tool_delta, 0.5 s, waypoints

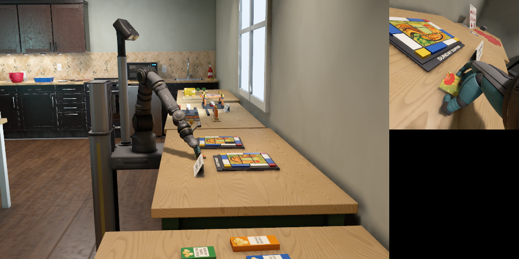R 21 474 1772, 37 93 6, 16 0 -99, 33, tips 13 7 92, 13 71 93, 5 36 62. Base. Camera 476, 0 19 98, 100 1 0

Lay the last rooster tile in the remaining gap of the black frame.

R499500500500500499480t500506500i500495499m500500497 B500500500
